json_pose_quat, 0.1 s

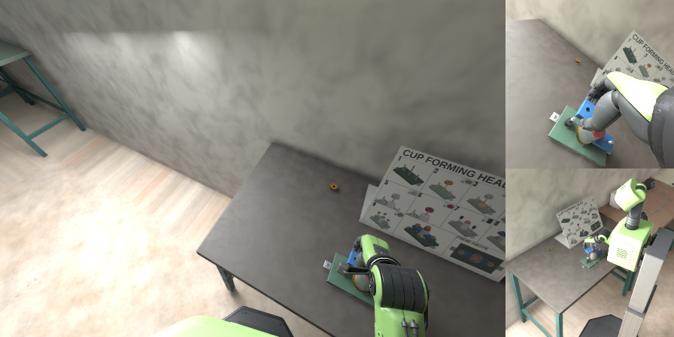R 361 -211 137, 0 0 -100, 98 -22 0, 35, tips 15 21 124, 24 72 125, 6 70 125, -10 43 56. Base. Camera 122 18 752, 60 15 -78, 25 -97 0
{"arm": {"position": [0.361, -0.211, 0.137], "rotation": [0.001, 0.780, 0.626, 0.001], "gripper": 0.035, "thumb": [0.015, 0.021, 0.124], "index": [0.024, 0.072, 0.125], "middle": [0.006, 0.070, 0.125], "ring": [-0.010, 0.043, 0.056]}, "base": [0.000, 0.000, 0.000]}

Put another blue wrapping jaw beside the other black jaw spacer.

{"arm": {"position": [0.360, -0.210, 0.121], "rotation": [0.001, 0.774, 0.633, 0.001], "gripper": 0.020, "thumb": [0.018, 0.041, 0.119], "index": [0.023, 0.062, 0.123], "middle": [0.005, 0.060, 0.122]}}
